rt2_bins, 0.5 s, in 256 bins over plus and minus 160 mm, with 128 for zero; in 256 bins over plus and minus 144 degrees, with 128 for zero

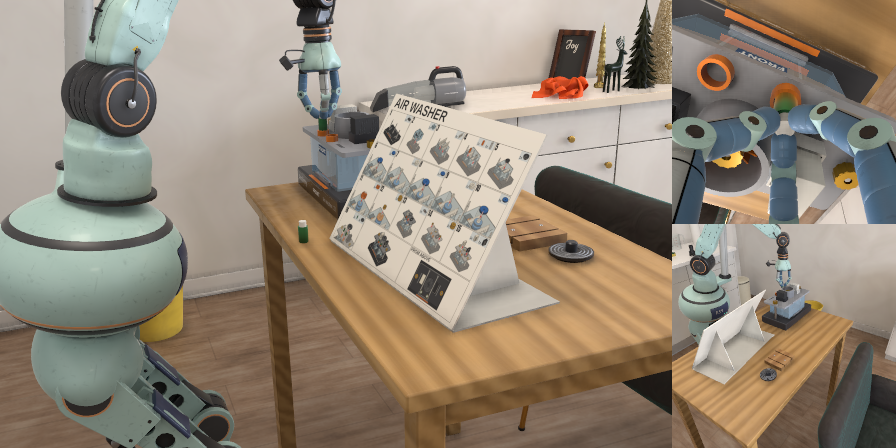R 408 224 196, 1 -3 -100, 11 99 -3, 7, tips 0 -12 145, 11 6 146, -9 5 146. Base. Camera -34 -1283 496, 28 90 -34, 95 -31 -4

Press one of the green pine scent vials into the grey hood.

0 128 128 124 128 128 128 237 128 128 128 127 129 128 127 127 129 128 128 128
